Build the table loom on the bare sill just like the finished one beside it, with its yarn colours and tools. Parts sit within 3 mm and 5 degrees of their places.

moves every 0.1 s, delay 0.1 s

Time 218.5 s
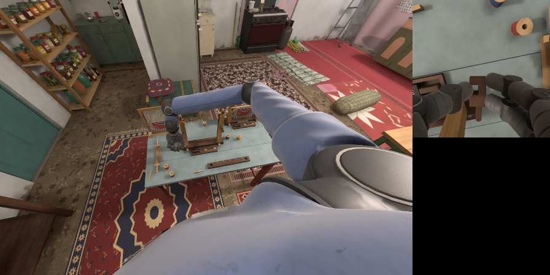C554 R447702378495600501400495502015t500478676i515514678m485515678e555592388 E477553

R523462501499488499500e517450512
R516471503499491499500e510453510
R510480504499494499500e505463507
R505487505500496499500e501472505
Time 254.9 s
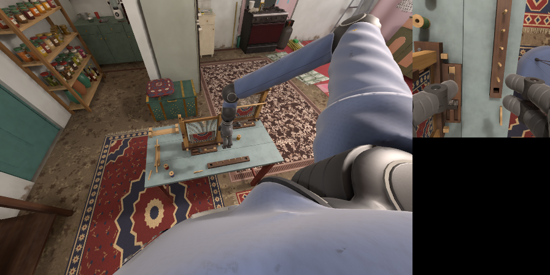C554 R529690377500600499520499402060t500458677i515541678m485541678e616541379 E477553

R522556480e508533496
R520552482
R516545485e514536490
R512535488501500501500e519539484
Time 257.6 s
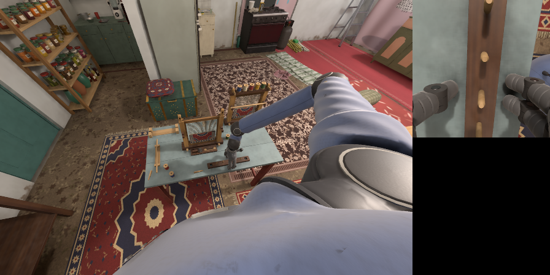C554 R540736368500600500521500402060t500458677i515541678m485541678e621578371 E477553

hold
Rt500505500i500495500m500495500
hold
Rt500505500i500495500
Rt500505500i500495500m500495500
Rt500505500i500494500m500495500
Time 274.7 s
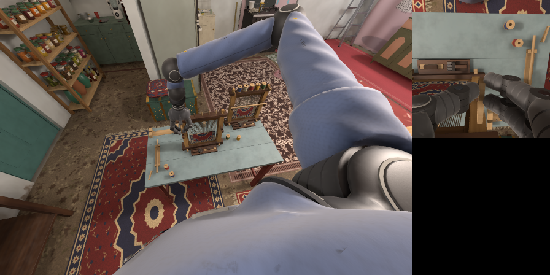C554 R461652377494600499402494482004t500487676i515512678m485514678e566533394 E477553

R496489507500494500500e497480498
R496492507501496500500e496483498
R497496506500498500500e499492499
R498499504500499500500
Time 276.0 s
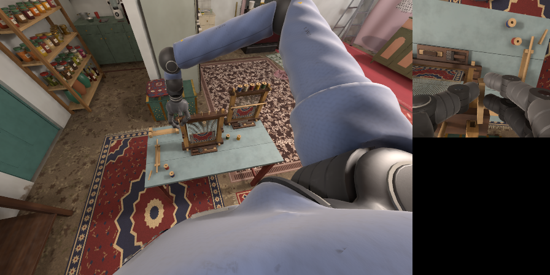C554 R459646383495600499404495474004t500487676i515512678m485514678e563524394 E477553

R499500500500505498500
R499500500500505498500
R499500500500504498500
R499499501
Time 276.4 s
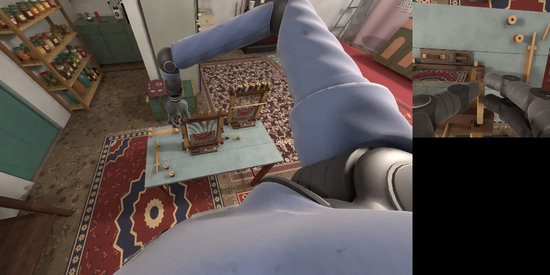C554 R459647384498600499402497481004t500487676i515512678m485514678e561524394 E477553

R499499501
R499499501
R499499501
hold
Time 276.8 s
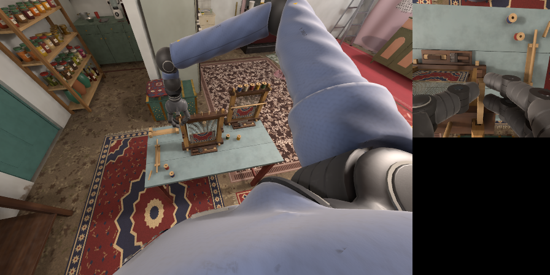C554 R458647385498600499402498482004t500487676i515512678m485514678e560524394 E477553

R500498500
R501498500
hold
R501499499
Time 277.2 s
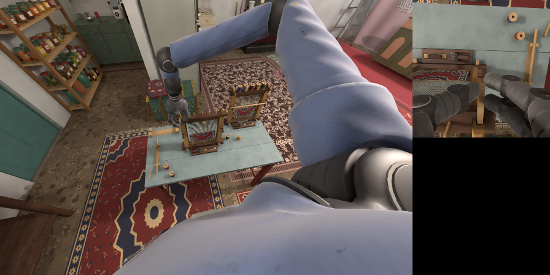C554 R459647386498600499402498482004t500487676i515512678m485514678e561524394 E477553

hold
R500499499
R500499500
R499499500
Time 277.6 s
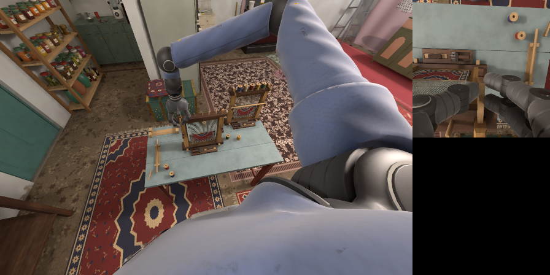C554 R459647386498600499402498482004t500487676i515512678m485514678e561524394 E477553

R498499499
hold
hold
hold
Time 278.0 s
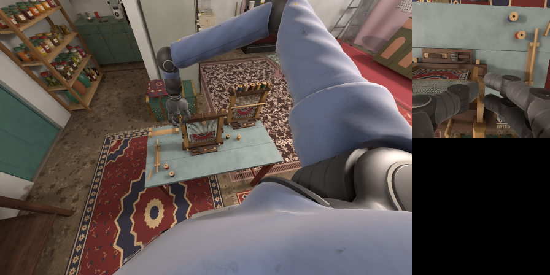C554 R459647386498600499402498482004t500487676i515512678m485514678e561524394 E477553

R499499500
R498499502
R498499503
R499499504
R499499504
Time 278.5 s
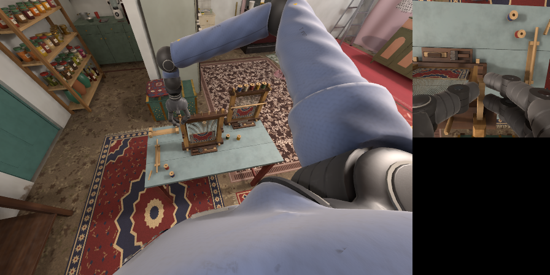C554 R458647388498600499402498482004t500487676i515512678m485513678e561525394 E477553

R498499503
R498499503
R499499504
R499499504
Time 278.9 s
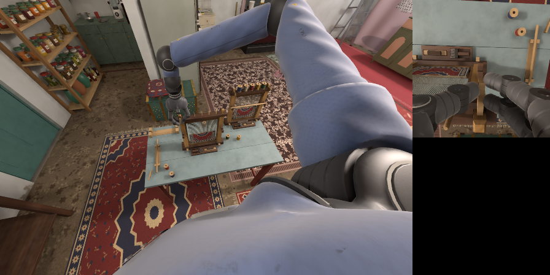C554 R458647390498600499402498482004t500487676i515512678m485513678e560525394 E477553

R498499504e498498500
R498499503
R498498503
R499498502
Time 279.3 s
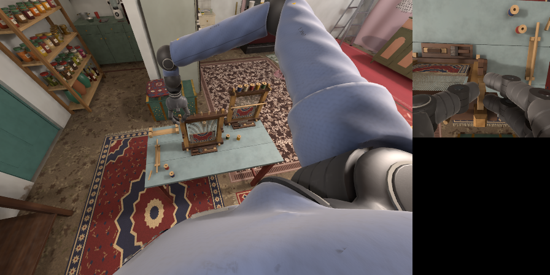C554 R458648392498600499402498482004t500487676i515512678m485514678e559524394 E477553

R499498501
hold
hold
hold
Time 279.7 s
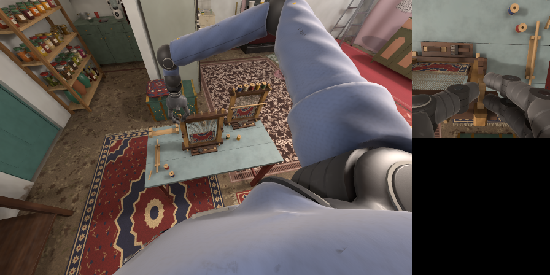C554 R457648393498600499402498482004t500487676i515512678m485514678e559524394 E477553

hold
R500499497
R500499496
R500498496
R500498497t500506498i500493497m500494498
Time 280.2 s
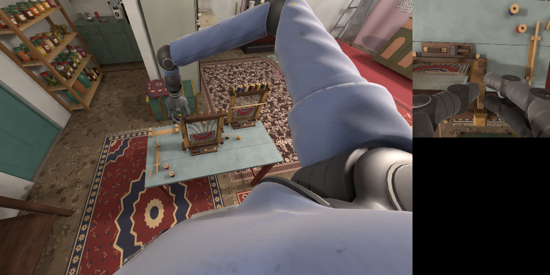C554 R458648392498600499402498482004t500487676i515512678m485514678e560524394 E477553

R500498497
hold
hold
R499499498
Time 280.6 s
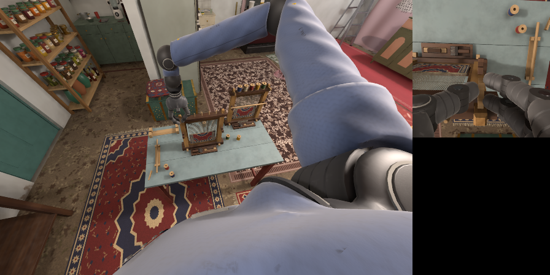C554 R458648392498600499402498482004t500486677i515512678m485513678e560524394 E477553

hold
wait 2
Rt500505498i500496498m500496498
Rt500502499i500499499m500499499
Rt500499500i500501500m500501500
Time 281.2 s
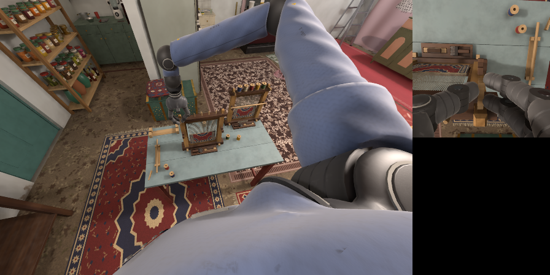C554 R458648392498600499402498482004t500486677i515512678m485513678e560524394 E477553

Rt500498500i500502500m500502500
Rt500497500i500503500m500503500
Rt500497500m500503500
Rt500497500i500502500m500501500
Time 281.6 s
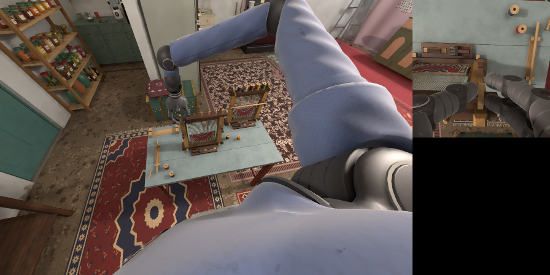C554 R458648392498600499402498482008t500484677i515514678m485515677e560524394 E477553

Ri500502500m500501500
hold
hold
hold
R501498489
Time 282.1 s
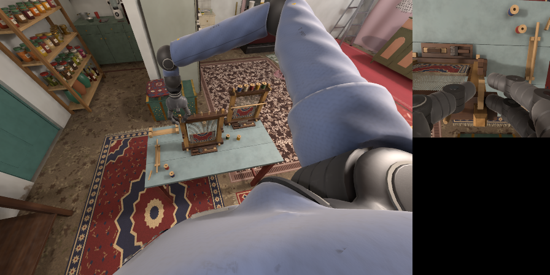C554 R458648392498600499402498482013t500481677i515517678m485517678e560524394 E477553

R502498480
R500500479500498501500
R496501483500496502500
R492502489500494502500
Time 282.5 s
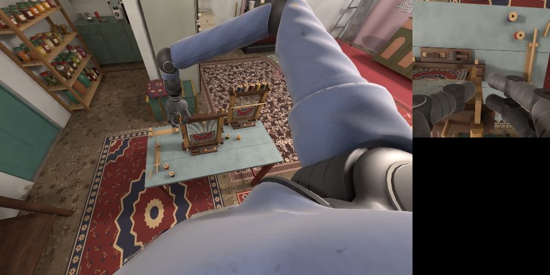C554 R458648385497600499402497480014t500481677i515517678m485517678e561525394 E477553

R489502495501493502500
R491501500
R496499502500498501500
R498498502
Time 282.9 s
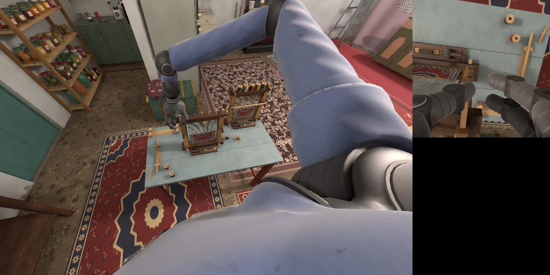C554 R454649384495600499404495472014t500481677i515517678m485517678e559526394 E477553

R499498502
R499499502
R499499502
R499499501
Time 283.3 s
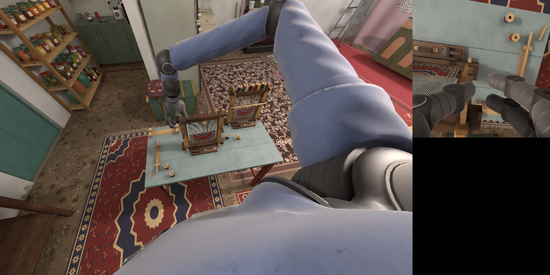C554 R454649386494600499404494472014t500481677i515517678m485517678e559526394 E477553

hold
hold
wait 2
R500492496e501494499
R501486496
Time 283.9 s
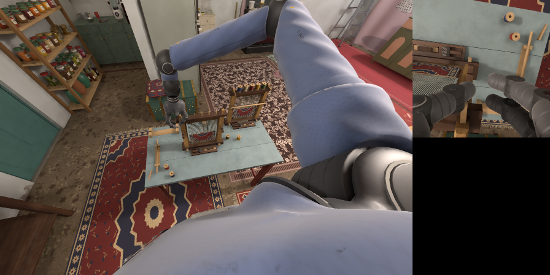C554 R454649386494600499404494472014t500481677i515517678m485517678e559527394 E477553

R504482501
R508483507
R509486509
R507491507
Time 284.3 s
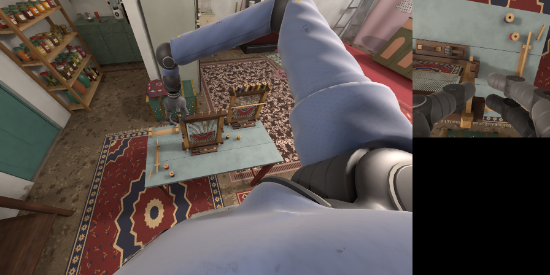C554 R457642388494600499404494472014t500481677i515517678m485517678e564521393 E477553

hold
R500498499
R499498498
hold
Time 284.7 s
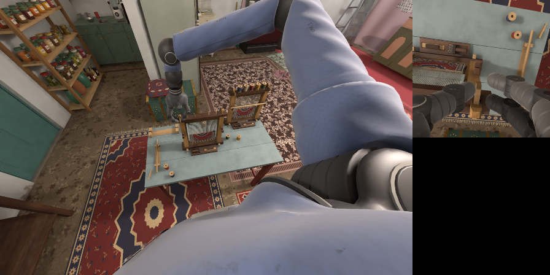C554 R458641389494600499404494472014t500481677i515517678m485517678e564521393 E477553

hold
hold
hold
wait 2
R499500488t500493500i500508501m500507501
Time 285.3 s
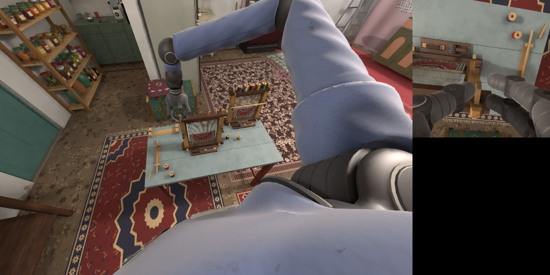C554 R458641389494600499404494472014t500481677i515517678m485517678e565521393 E477553

R498502478
R492511473i500506500m500506500e489506502
R486520473m500503500e482513504
R483521480e479515504
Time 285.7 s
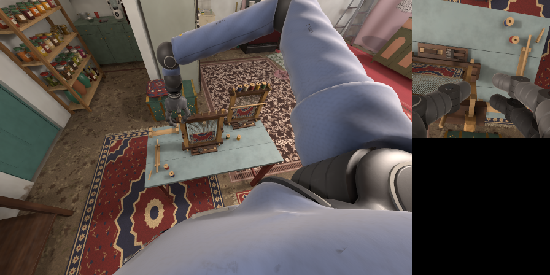C554 R457643382494600499404494472026t500475677i515524678m485523678e562522393 E477553

R482519489500501500500
R477525493
R472532496500501500500
R467541499
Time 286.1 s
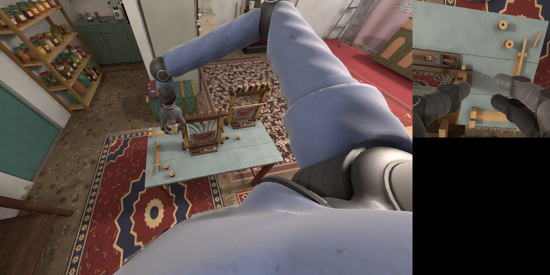C554 R447656376495600499404494473028t500474677i515524678m485524678e547532395 E477553

R462547501500501500500e458535500
R461550502e458534499
R461550503501501501500e459537496
R462549503501502501500e460539493
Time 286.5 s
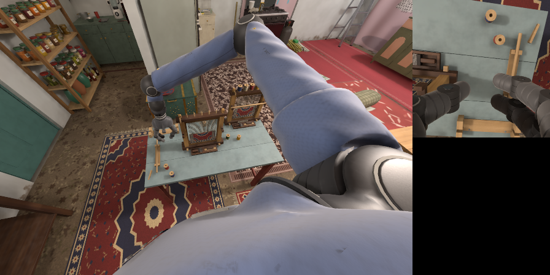C554 R431677377496600498403495475028t500474677i515524678m485524678e528547394 E477553

R463551503e461539491
R462550505501501501500e459538488
R463551505501501501500e461540486
R463547505502502501500e461537483
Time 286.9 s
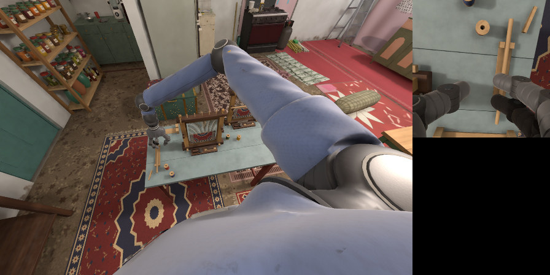C554 R416697379496600497403495476028t500474677i515524678m485524678e514559390 E477553

R467545503e463537481
R472537503501501501500e469530482
R480531502
R488521501
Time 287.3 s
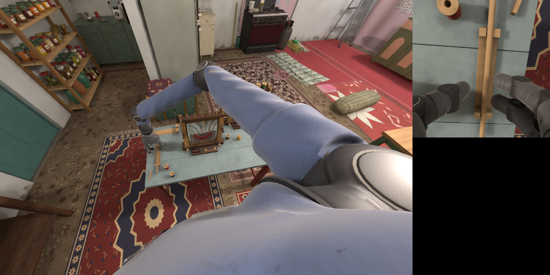C554 R402718381496600498402496478028t500474677i515524678m485524678e498574382 E477553

R495513500
R498505500
hold
hold
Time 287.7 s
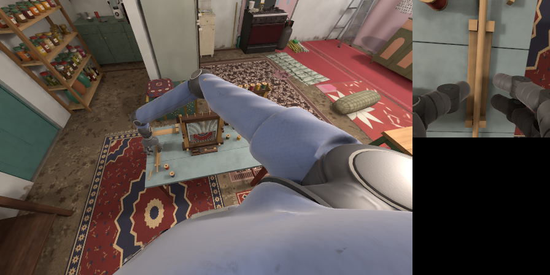C554 R399725382495600498402495478028t500474677i515524678m485524678e494580379 E477553

hold
R500512500
R501525501
R501527500
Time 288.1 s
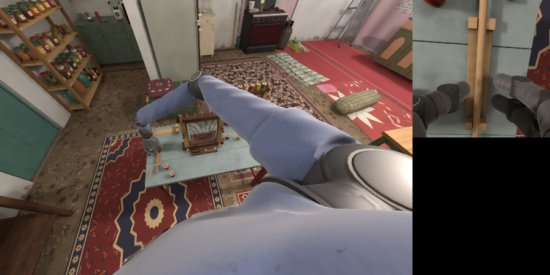C554 R399730382495600498402495478028t500474677i515524678m485524678e493584378 E477553

R501520500
R500510499
hold
hold
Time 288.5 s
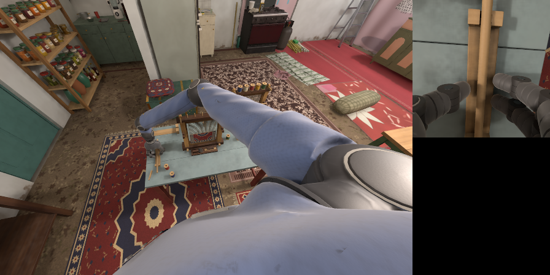C554 R399736383495600498402495478028t500474677i515524678m485524678e492588376 E477553

hold
R500499499t500505500i500496500m500496500
Ri500495500m500495500
Rt500506500m500495500
Rt500506500i500495500m500495500
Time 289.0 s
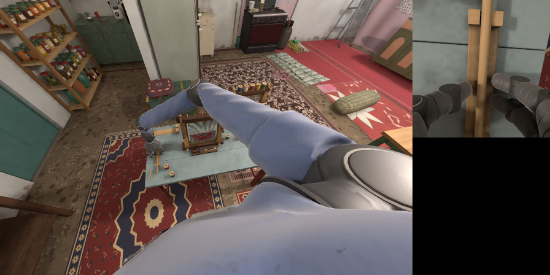C554 R399736383495600499403495478022t500478677i515522678m485522678e492588376 E477553

Rt500505500i500495500m500495500
Rt500505500i500495500m500495500
Rt500505500i500495500m500495500
Rt500501500i500499500m500499500
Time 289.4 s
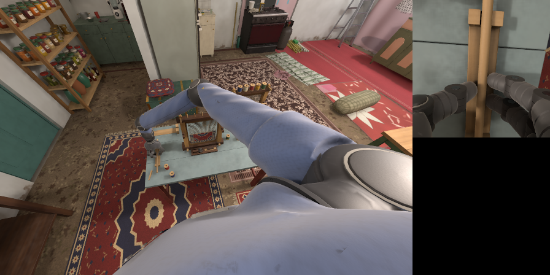C554 R399736383495600499403495478010t500484677i515516678m485516678e492588376 E477553

Rt500505498i500497499m500496499
Rt500509496i500494497m500493497
Rt500512494i500491496m500490496
hold
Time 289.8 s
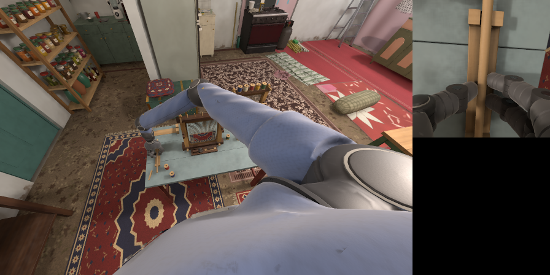C554 R399736383495600499402495478008t500485677i515515678m485515679e492588376 E477553

Rt500512495i500491497m500490496
hold
hold
R500487499e500490503
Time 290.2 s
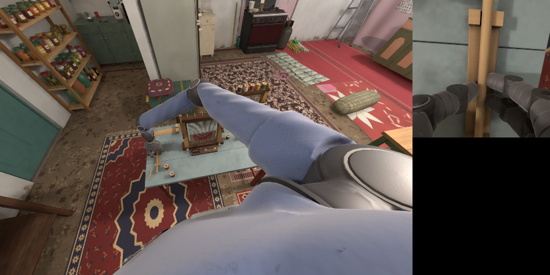C554 R399736383495600499403495478007t500486676i515515678m485515678e492588376 E477553

R503474498501499500500
R513464496505493500500
R526459492508486500500
R537454490511480500500e528454521
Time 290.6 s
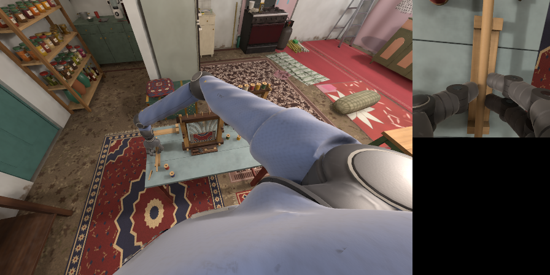C554 R402727382495600502404495474007t500486676i515515678m485515678e497580380 E477553

R542452489513477499500e528448519
R544451488514476497500e524447515
R544452487514476496500e520448511
R543451488514477495500e518452508
